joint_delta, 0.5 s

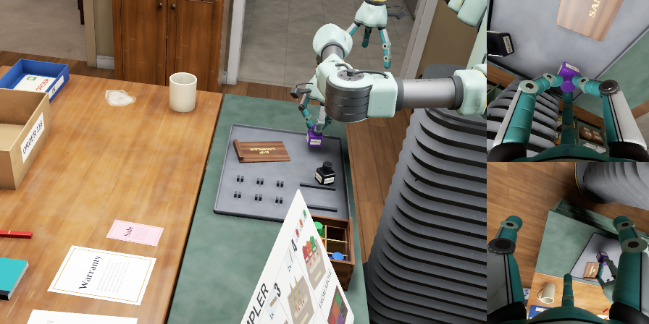R joints 99 43 -82 127 -117 120 135, 380 -175 1020, 0 0 -100, 0 100 0, 142, tips 0 -82 147, 71 41 147, -71 41 147. L joints 83 22 -89 104 -132 110 31, 458 52 885, -1 0 -100, 96 -28 -1, 18, tips 0 16 146, 14 -8 146, -15 -9 146. Torso joints 344. Base. Camera 394 1377 1635, 15 -81 -56, -96 -25 10

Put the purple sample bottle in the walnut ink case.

R499500500500499500501500 L590604504590580524258485t500480489i476513484m525516483 B500500500
